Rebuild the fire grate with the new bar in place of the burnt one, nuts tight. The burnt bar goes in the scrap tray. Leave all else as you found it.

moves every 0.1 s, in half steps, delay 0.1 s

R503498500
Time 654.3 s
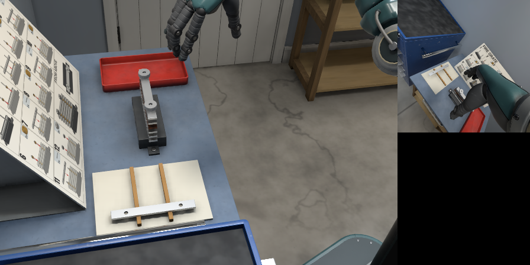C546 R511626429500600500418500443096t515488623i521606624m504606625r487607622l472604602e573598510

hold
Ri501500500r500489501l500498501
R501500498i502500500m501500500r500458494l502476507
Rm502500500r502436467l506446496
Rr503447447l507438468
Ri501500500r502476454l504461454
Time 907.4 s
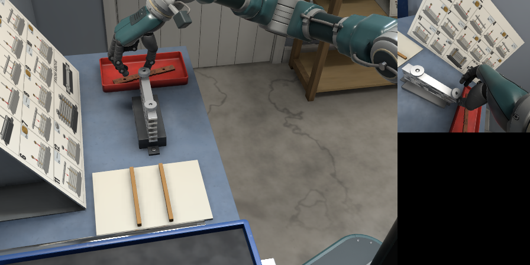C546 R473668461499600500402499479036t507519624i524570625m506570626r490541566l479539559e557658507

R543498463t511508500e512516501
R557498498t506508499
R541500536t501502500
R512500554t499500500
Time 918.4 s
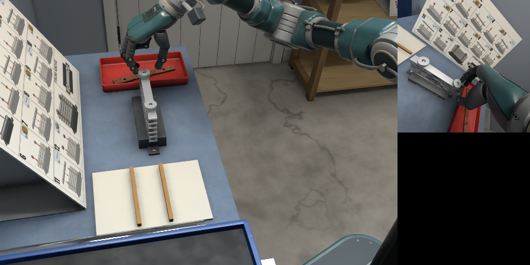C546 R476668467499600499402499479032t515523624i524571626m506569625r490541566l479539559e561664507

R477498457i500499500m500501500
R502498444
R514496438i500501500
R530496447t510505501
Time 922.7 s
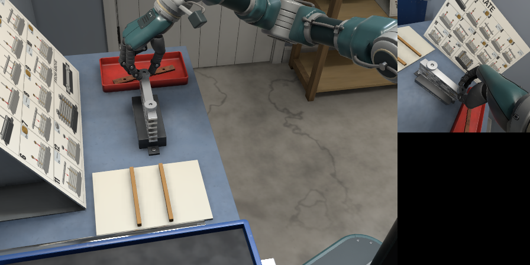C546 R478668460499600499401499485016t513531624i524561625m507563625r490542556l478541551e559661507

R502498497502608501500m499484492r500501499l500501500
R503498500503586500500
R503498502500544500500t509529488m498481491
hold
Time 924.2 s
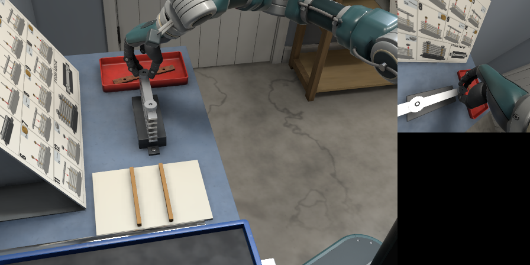C546 R478669460499600499413499550018t512530623i525562625m506564625r490543556l478542551e554645508

Rt500498500i499502500m500502500
Rt501498500i499502500m500502500
Rt501493500i499507500m500506500r500499502l500499502
Rt502494501i499507500m500505500r500499504l501498503
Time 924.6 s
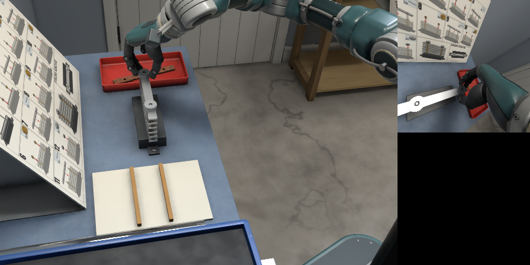C546 R478669460499600499413499550024t513527624i524566625m506567625r490543556l478542551e554645508

Rt502496501i500506500m500503500r500497505l501498506
Ri500502500r500499506l501499503
Rr500500504
Ri500499500r500501504l500500502
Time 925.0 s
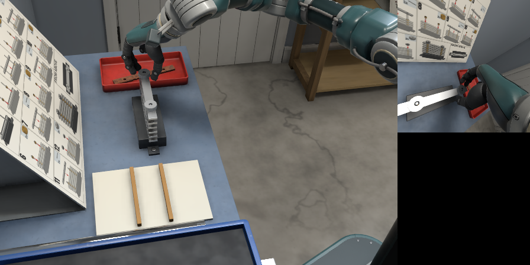C546 R478669460499600499414499550033t514523625i524571625m506570625r490541563l479540556e554645508

Rr500500502
Rr500500502
Rl500500502
R503492500r500499501
R503478500
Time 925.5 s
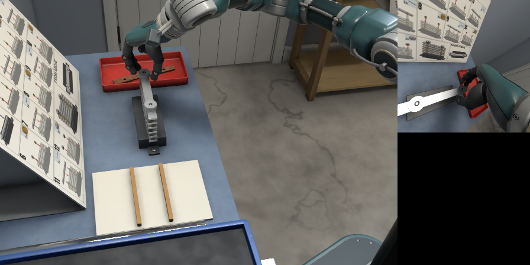C546 R478669460499600499414499550032t514523625i524570625m506570625r490541565l478539559e553645508

R506454499500498500500t501496500i500504500m500504500l501500501
R518426496500492500500t501490500i500510500m500510500
R535414494500476500500t500485500i500515500m500515500
R554424491500454500500m500511500
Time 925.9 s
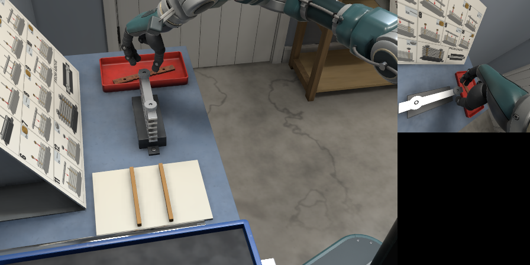C546 R480658460499600500411499546044t515517625i524577625m506577625r490540566l479539560e553642507

R567446491500436500500t500493500i500506500
R573468490501428498500
R570482490501430498500e521564498
R564492491500442500500e530540507
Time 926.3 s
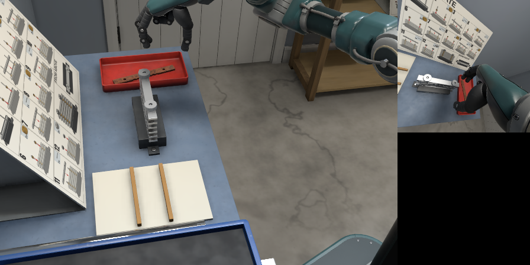C546 R493648458499600500400499503062t515508625i524585625m506585625r490540566l479539560e555657506

R552496494500460500500e529522512
R530498497500480500500
R510500497
hold
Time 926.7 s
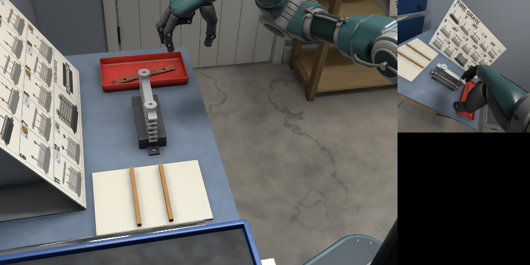C546 R502647458498600500402498479062t515508625i524585625m506585625r490540566l479539560e559660508

hold
hold
R503498500
hold
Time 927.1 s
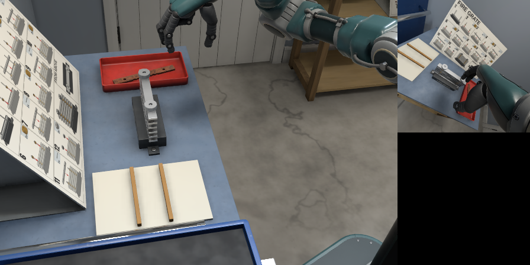C546 R502647458498600500402499479062t515508625i524585625m506585625r490540566l479539560e559659508

hold
hold
hold
hold
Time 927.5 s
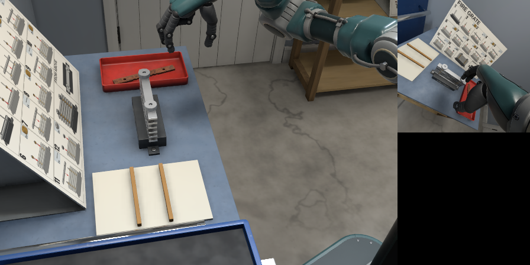C546 R502647458499600500402499479062t515508625i524585625m506585625r490540566l479539560e559659508

hold
hold
hold
hold
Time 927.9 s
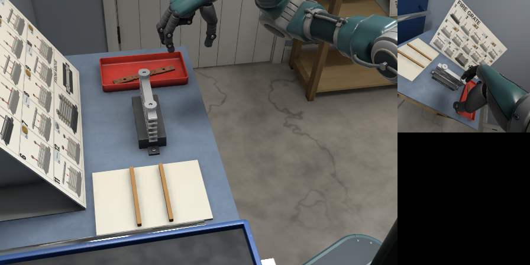C546 R502647458499600500402499479062t515508625i524585625m506585625r490540566l479539560e559659508

done
